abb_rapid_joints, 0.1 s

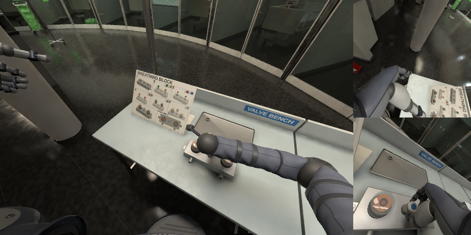R joints 54 29 -82 114 25 -112 117, 459 -122 85, 0 1 -100, 73 -68 -1, 14, tips 14 26 123, 15 65 125, 7 45 63, -10 43 56, -22 42 51. L joints 35 112 4 128 95 -92 149, 393 410 508, 71 -27 -65, 6 -90 43, 96, tips 15 12 123, 21 -106 124, 4 -106 125, -13 -107 122, -28 -104 102. Torso joints 768. Base. Camera 129 10 659, 68 8 -73, 12 -99 0
T_ROB_R: MoveAbsJ [53.8,29.3,-81.8,114.2,25.1,-112.1,117.4], vmax, fine, tool0;
T_ROB_R: g_MoveTo 14.2;
T_ROB_R: Set_thumb [13.7,26.1,123.2];
T_ROB_R: Set_index [15.0,65.2,125.2];
T_ROB_R: Set_middle [6.6,45.4,62.9];
T_ROB_R: Set_ring [-10.3,42.9,55.9];
T_ROB_R: Set_little [-22.0,42.2,50.5];
T_ROB_L: MoveAbsJ [35.2,112.1,4.3,127.8,95.5,-92.4,148.7], vmax, fine, tool0;
T_ROB_L: g_MoveTo 96.0;
T_ROB_L: Set_thumb [15.0,12.0,123.1];
T_ROB_L: Set_index [21.1,-105.7,124.2];
T_ROB_L: Set_middle [4.0,-106.2,125.3];
T_ROB_L: Set_ring [-12.6,-106.9,121.5];
T_ROB_L: Set_little [-28.2,-104.4,102.2];
Set_torso [767.9];
Set_base [0.0,0.0,0.0];

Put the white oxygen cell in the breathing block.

T_ROB_R: MoveAbsJ [64.8,23.8,-91.7,105.8,43.8,-115.7,143.6], vmax, fine, tool0;
T_ROB_R: g_MoveTo 0.0;
T_ROB_R: Set_thumb [17.8,39.5,120.3];
T_ROB_R: Set_index [17.0,52.7,122.1];
T_ROB_R: Set_middle [6.6,45.5,62.9];
T_ROB_R: Set_ring [-10.6,42.4,55.8];
T_ROB_R: Set_little [-21.6,42.2,50.4];
T_ROB_L: MoveAbsJ [35.1,112.0,4.3,127.5,95.3,-92.4,148.5], vmax, fine, tool0;
Set_base [-0.2,0.0,0.0];
